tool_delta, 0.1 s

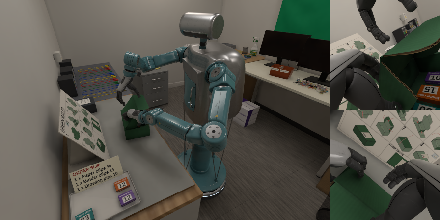R -199 474 866, 32 94 10, -90 34 -28, 80, tips 15 -1 124, 21 94 125, 4 94 125. L -186 570 785, -26 86 43, 85 42 -32, 52, tips 15 -13 124, 22 -80 126, 4 -81 126. Base. Camera 1493, -1 54 84, 100 1 0

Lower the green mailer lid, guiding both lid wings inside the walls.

R500499505497500500501t500500500i500500500m500500500 L497499503500500500498t500499500i500503499m500500500 B500500500
